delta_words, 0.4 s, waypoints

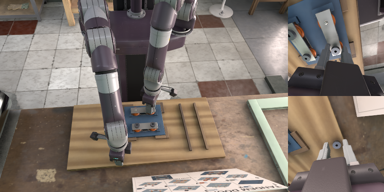R -69 858 363, 1 100 1, -10 1 -100, 36. L 54 837 591, 0 100 0, 38 0 93, 31. Base. Camera 899, 2 79 62, 100 -3 0

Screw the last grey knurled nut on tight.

R left 1 down 6 near 1 tipaway 0 L right 0 tipaway 0 close 1 B500500500
